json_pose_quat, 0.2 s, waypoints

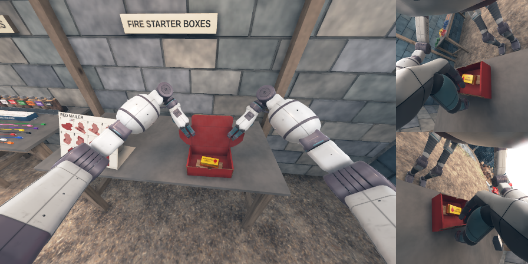R 796 -147 976, 24 29 -93, -78 62 -1, 35, tips 21 27 153, 30 83 154, 6 82 154. L 793 126 976, 25 -29 -92, 78 62 2, 35, tips 21 -28 153, 30 -82 155, 6 -84 154. Base. Camera 204 8 1454, 78 7 -62, 10 -100 0
{"right": {"position": [0.796, -0.147, 0.976], "rotation": [0.175, -0.426, 0.884, 0.081], "gripper": 0.035, "thumb": [0.021, 0.027, 0.153], "index": [0.030, 0.083, 0.154], "middle": [0.006, 0.082, 0.154]}, "left": {"position": [0.793, 0.126, 0.976], "rotation": [0.179, 0.427, 0.883, -0.076], "gripper": 0.035, "thumb": [0.021, -0.028, 0.153], "index": [0.030, -0.082, 0.155], "middle": [0.006, -0.084, 0.154]}, "base": [0.000, 0.000, 0.000]}

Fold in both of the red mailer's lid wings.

{"right": {"position": [0.787, -0.145, 0.977], "rotation": [0.188, -0.303, 0.933, 0.055], "gripper": 0.032, "index": [0.030, 0.079, 0.154], "middle": [0.006, 0.077, 0.154]}, "left": {"position": [0.785, 0.125, 0.977], "rotation": [0.190, 0.295, 0.935, -0.053], "gripper": 0.032, "thumb": [0.021, -0.027, 0.153], "index": [0.030, -0.077, 0.155], "middle": [0.006, -0.080, 0.154]}}
